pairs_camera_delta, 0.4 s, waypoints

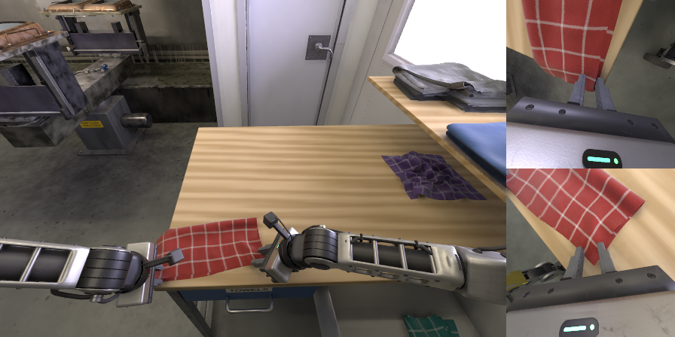R 17 230 551, -52 40 76, 48 -60 64, 26. L -232 258 515, -1 48 88, 10 87 -48, 20. Base. Head 0 43. Camera 1361, 0 -73 -68

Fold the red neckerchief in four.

R: position x=+0 y=+0 z=+0 | L: position x=-2 y=-7 z=-8 rotation rx=-1.0 ry=-0.1 rz=-2.8 grip=+9 | base forward=+0 left=+0 turn_left=+0.0
